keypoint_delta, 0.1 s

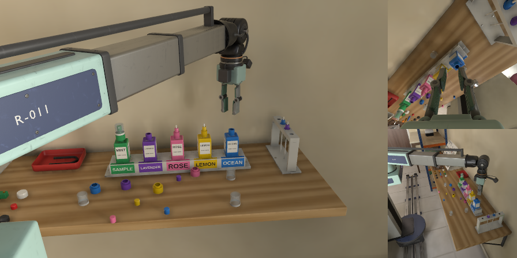R 102 341 928, 0 100 0, 81 0 -59, 27. Camera 530, -1 40 92, 100 3 0

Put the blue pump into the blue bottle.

R563507511501500501501500501
